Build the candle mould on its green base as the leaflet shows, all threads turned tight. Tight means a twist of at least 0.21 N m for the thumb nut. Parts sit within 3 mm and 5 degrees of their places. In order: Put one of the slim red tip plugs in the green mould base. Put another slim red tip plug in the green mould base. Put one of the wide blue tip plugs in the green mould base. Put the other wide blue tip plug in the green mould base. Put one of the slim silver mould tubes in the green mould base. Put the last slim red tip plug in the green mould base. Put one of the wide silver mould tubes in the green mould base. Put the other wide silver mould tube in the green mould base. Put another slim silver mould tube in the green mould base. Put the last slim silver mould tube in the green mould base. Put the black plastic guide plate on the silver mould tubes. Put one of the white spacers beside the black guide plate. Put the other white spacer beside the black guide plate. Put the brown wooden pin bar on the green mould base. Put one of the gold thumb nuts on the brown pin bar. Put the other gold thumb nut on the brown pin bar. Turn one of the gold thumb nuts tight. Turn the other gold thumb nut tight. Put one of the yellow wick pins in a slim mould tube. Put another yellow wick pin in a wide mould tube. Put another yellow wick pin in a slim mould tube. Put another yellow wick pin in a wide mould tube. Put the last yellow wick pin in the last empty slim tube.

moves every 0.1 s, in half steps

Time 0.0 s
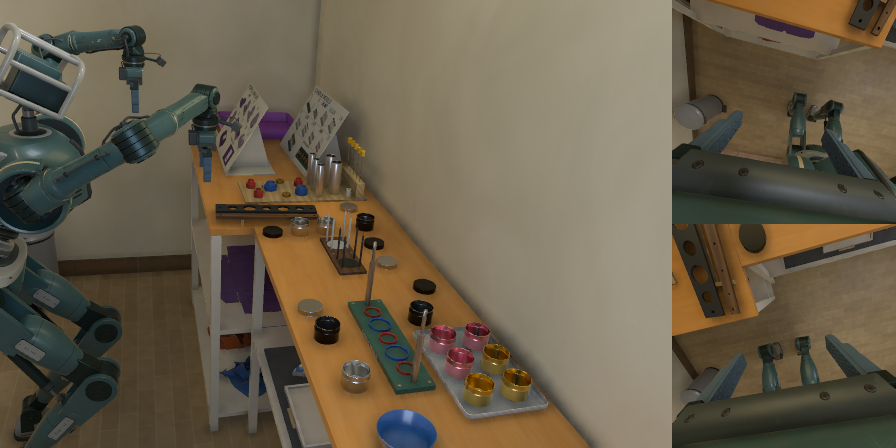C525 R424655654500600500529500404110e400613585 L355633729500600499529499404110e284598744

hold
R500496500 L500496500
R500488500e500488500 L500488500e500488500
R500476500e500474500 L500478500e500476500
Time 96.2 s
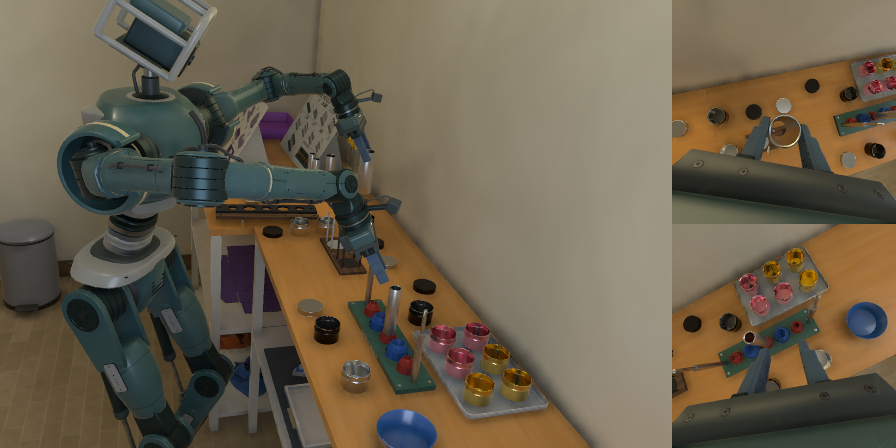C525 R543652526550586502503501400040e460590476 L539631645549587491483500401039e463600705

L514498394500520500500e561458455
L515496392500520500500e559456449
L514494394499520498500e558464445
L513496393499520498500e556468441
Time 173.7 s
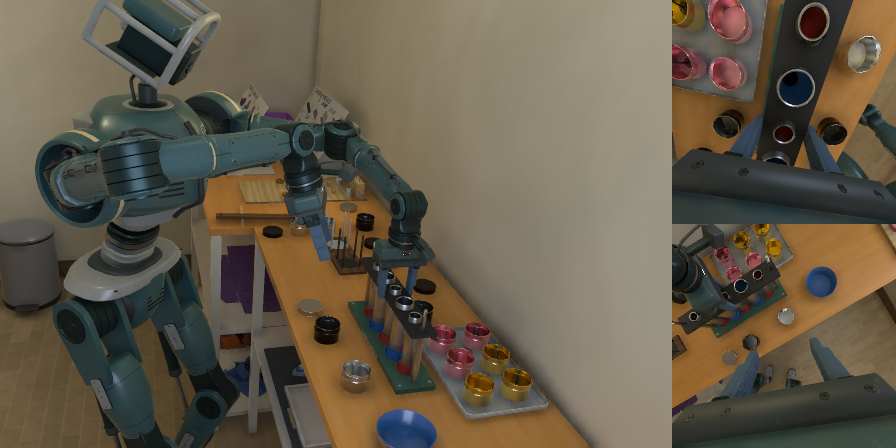C525 R512631508535594499498500400070e441579454 L553675543499600500404499471059e518608608

hold
hold
L502484499500498500500
L502454499499496498500
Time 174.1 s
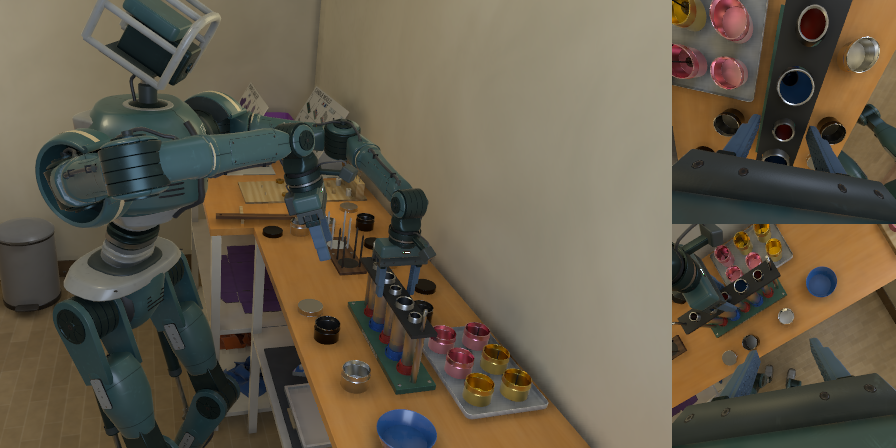C525 R512631508534594499498500400070e441579454 L554673543499600500405499470064e518608608

L501430504499488496500
L499422511497476492500
L499438530494468489468
L496466558494464489500e496472577
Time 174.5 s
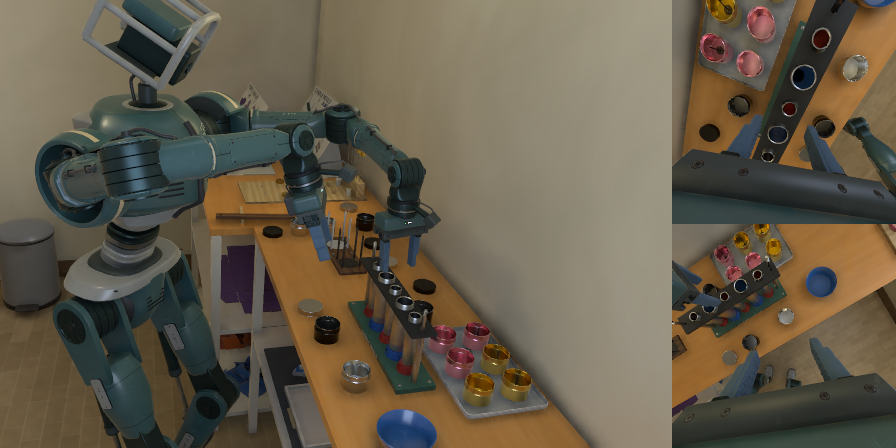C525 R512631508535594499498500400070e441579454 L553658548506600497412504452055e517600615

L492486578496464489500e491478589
L491494587496464489500e486488593
L491496589496464489500e480492593
L490498592497464491500
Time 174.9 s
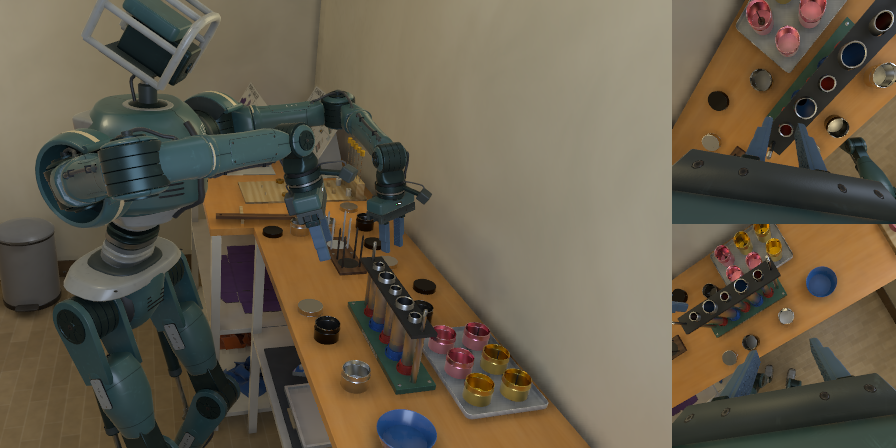C525 R512631508534594499498500400070e441579454 L551657568516599497430510429032e514597636

L490498590495466491500
L490498592494464489500
L492496591496464489500
L492496591497464491500
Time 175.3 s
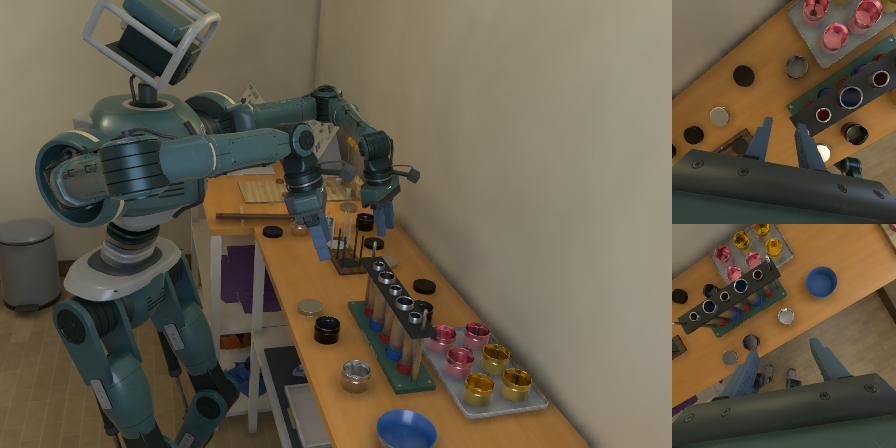C525 R512631508535594499498500400070e441579454 L549656588525597499453511413032e506598655

L490496590497466491500
L490496590496464489500e449508567
L490496592496464489500
L490496592496464489500
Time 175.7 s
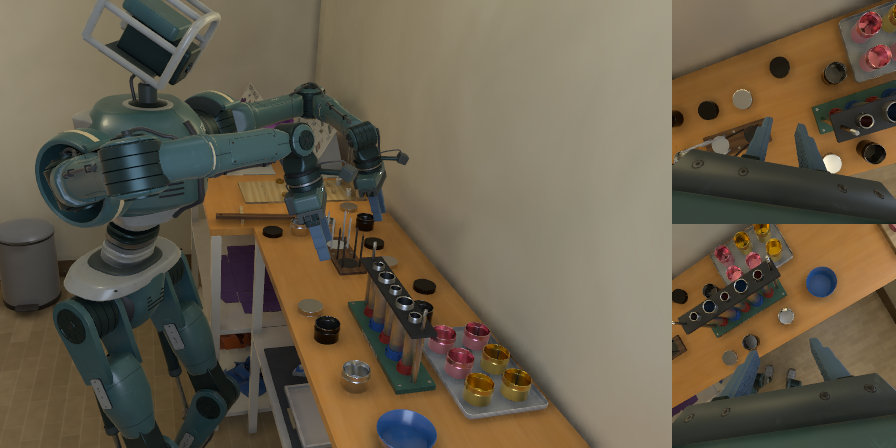C525 R512631508535594499498500400070e441579454 L547655609533594504480511403032e494601670

L490498592497464491500
L490496592497464491500
L490496592496466489500
L491496594496464489500
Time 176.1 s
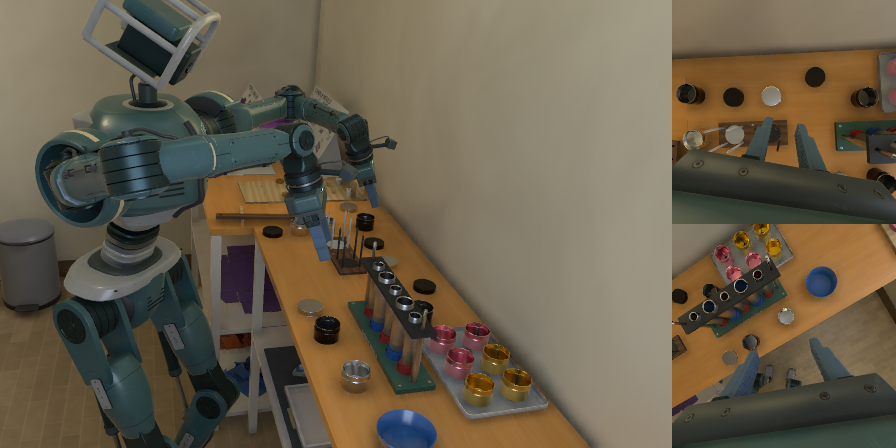C525 R512631508534594499498500400070e441579454 L544654629538592511508509401032e480607682

L490496592496464489500
L490496592498464488500
L488496592498464488500
L490496592496466489500e440526517
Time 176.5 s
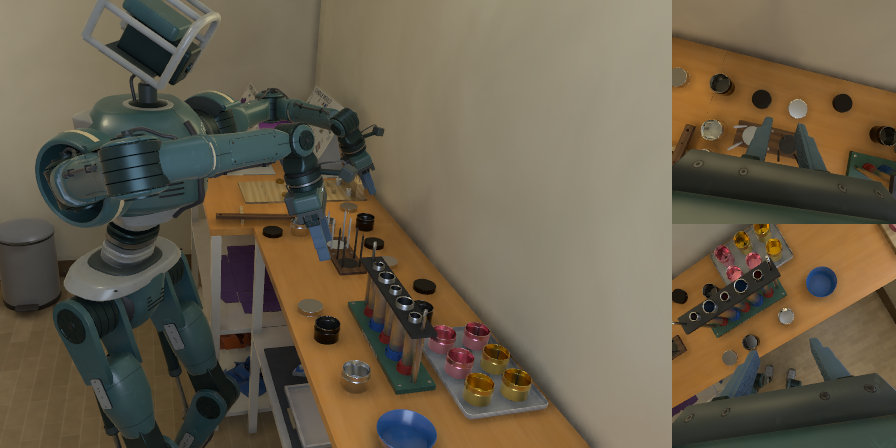C525 R512631508534594499498500400070e441579454 L542653650542588520536504407032e465612689

L490496585497468491500e447530513
L492498570497472492500e459522509
L495498548498480494500
L498500520
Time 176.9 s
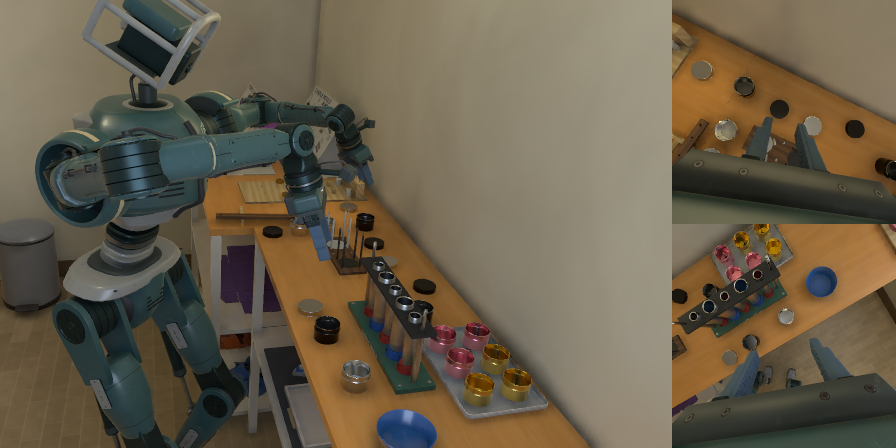C525 R512631508534594499498500400070e441579454 L540653663543587526552500415032e456617691

hold
L500500500
hold
B496502499
B485508495
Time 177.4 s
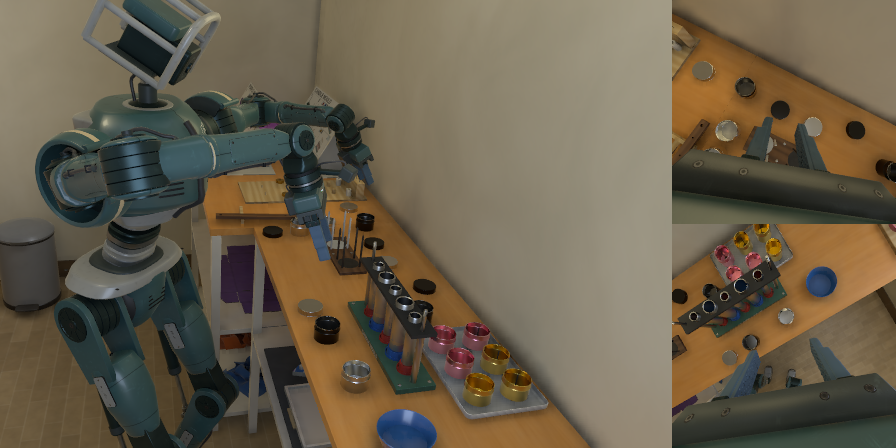C525 R511632508534594499498500400070e440579454 L540653664543587526552500414032e455617692

B473516490
B465520487
B466519487
B476513491
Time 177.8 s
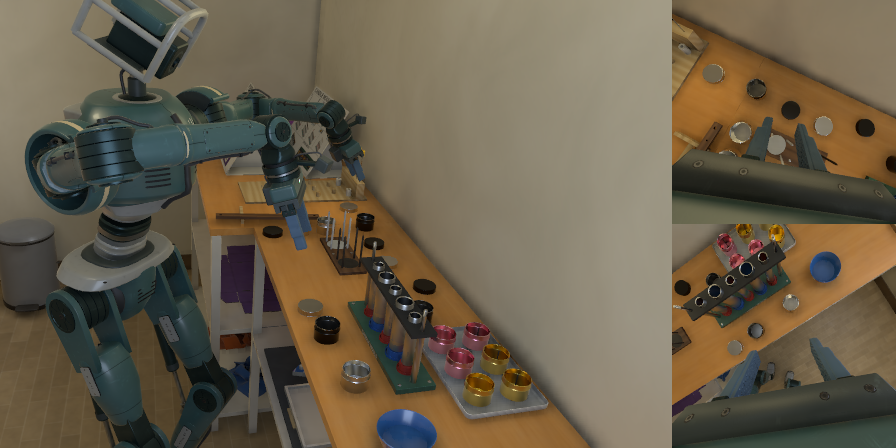C525 R499631517535594498494500400070e427579465 L533653672544587524549500413032e450617702

B489506496
B490505496
B479510492
B466515488
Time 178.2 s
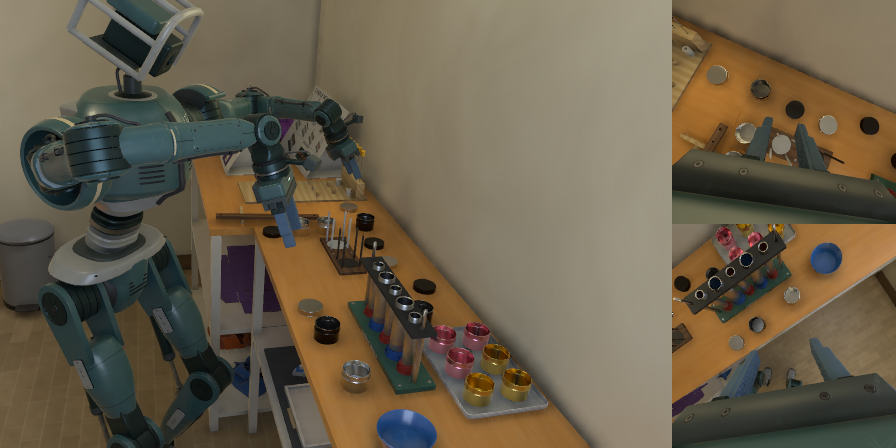C525 R494632520534594498492501400070e420579471 L531653674544587524547501412032e447617707

B463517487
B470514489
B484508494
B490504497
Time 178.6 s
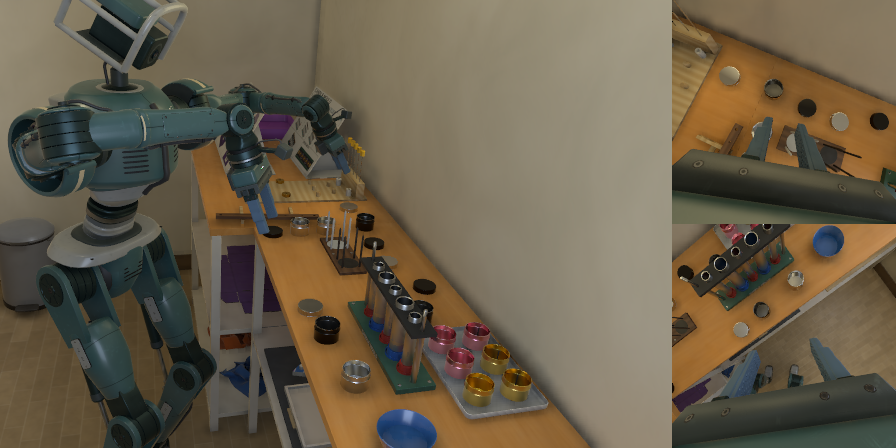C525 R482631529535594496489500401070e407579481 L524653682545587522544500410032e442617716

B483507494
B470512489
B463515487
B465514488
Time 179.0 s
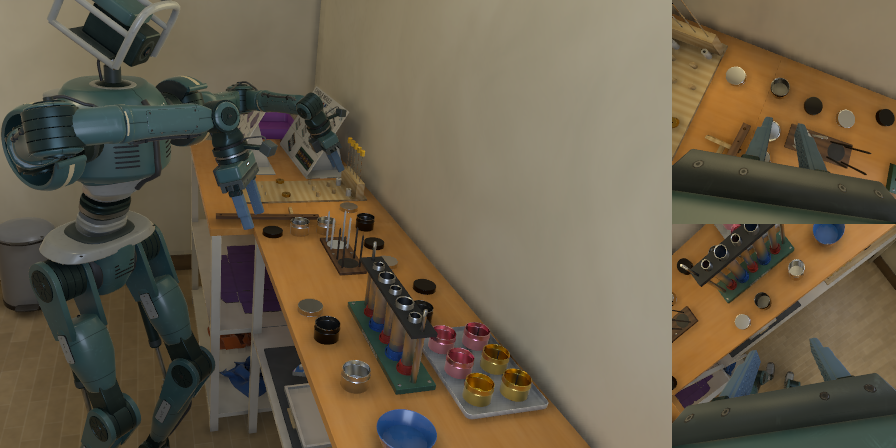C525 R472631536534594495486500401070e396579490 L518653687545587521542500409032e438617724

B477509492
B489505496
B488505496
B476510492
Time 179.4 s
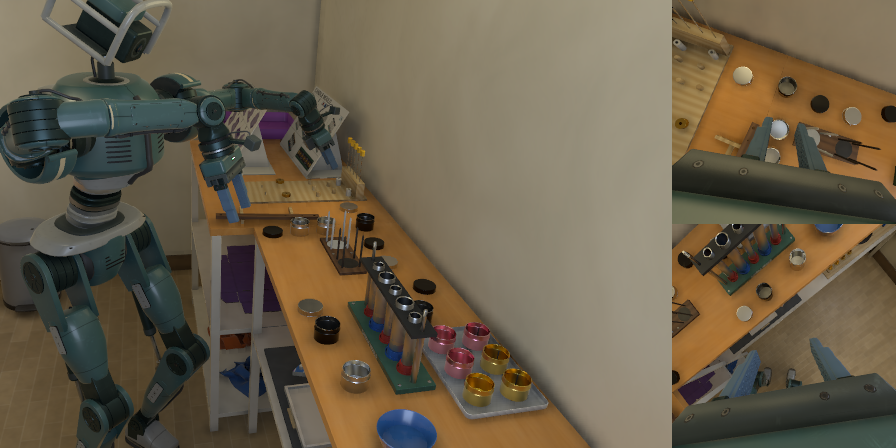C525 R466632540534594495484500401070e388579496 L515653690546587520540500408032e434617730

B464514488
B462515487
B471512490
B486506495
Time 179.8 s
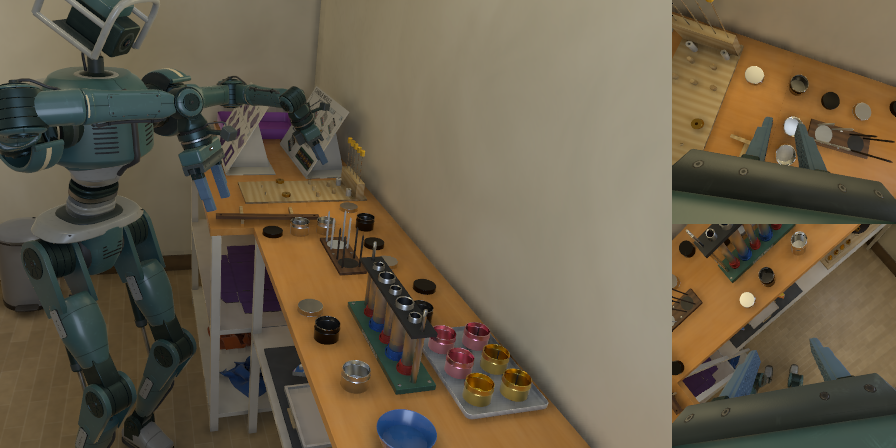C525 R453631550534594493481500402070e375579508 L507653699547587518537500407032e429617740

B490504496
B481508493
B468514489
B462516487
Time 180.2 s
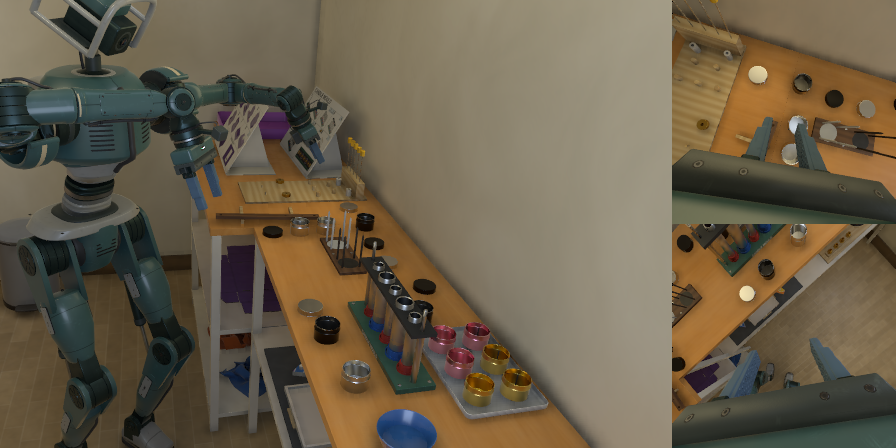C525 R447632555534594493479500402070e367579516 L504653702547587518535500406032e426617746

B467514489
B480509493
B490505496
B486507495
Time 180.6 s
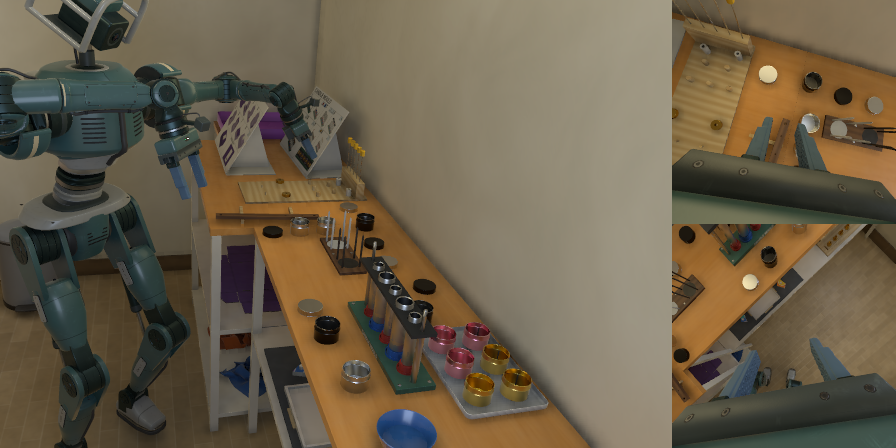C525 R438631563534594492476500403070e358579525 L499653709547587516532500405032e422617754

B474513491
B464518487
B465518487
B475512491
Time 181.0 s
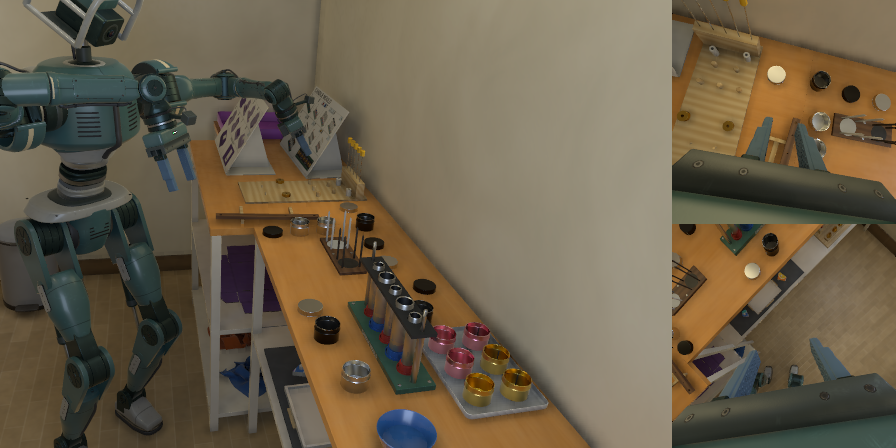C525 R428631574533594491473500404070e346579538 L494653717548587514529500404032e419617764

B490505496
hold
hold
hold
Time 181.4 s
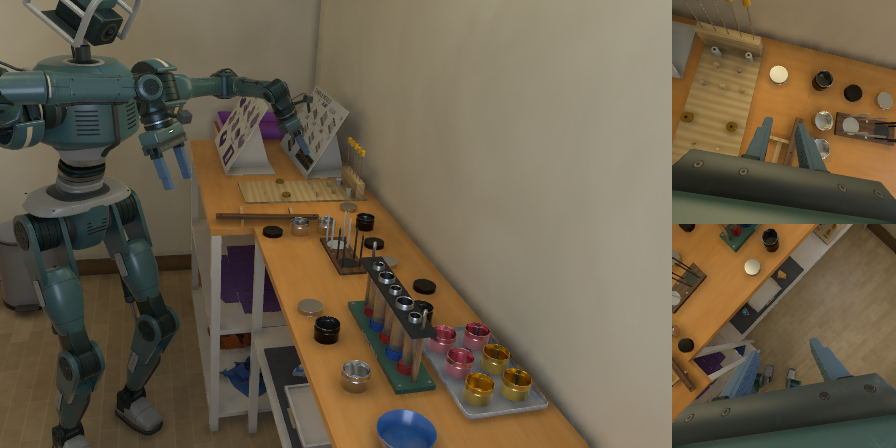C525 R427632574533594491472500404070e344579540 L494653718548587514528500404032e419617766

hold
hold
hold
L516516518
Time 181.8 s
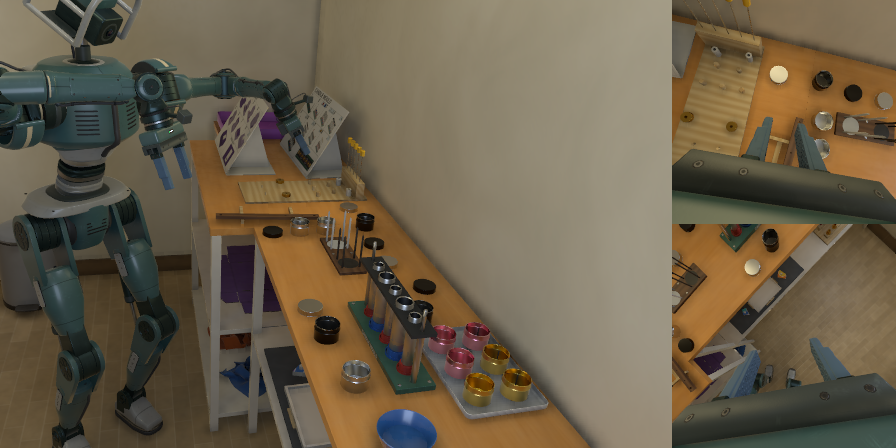C525 R427631575533594491472500404070e344579540 L494653718548587514528500404032e419617766

L534536539
L545550555
L554556562
L557560565
